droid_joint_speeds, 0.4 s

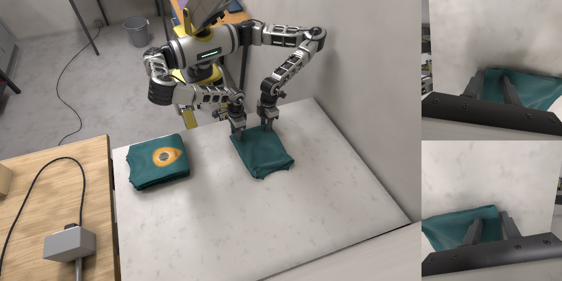R joints 109 12 -115 107 91 -67 8, 399 -12 22, 19 -2 -98, -98 10 -19, 42. L joints 102 41 -110 118 82 -71 -18, 416 138 21, 19 -2 -98, 98 -9 19, 42. Torso joints 283. Base. Camera 899 -345 856, -52 22 -83, 43 90 -3

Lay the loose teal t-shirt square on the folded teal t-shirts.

[-0.02, 0.00, -0.01, 0.00, -0.02, 0.01, 0.01, 0.62, -0.02, -0.01, -0.01, -0.01, -0.02, 0.01, 0.01, 0.62, 0.000, 0.000, 0.000, 0.000]
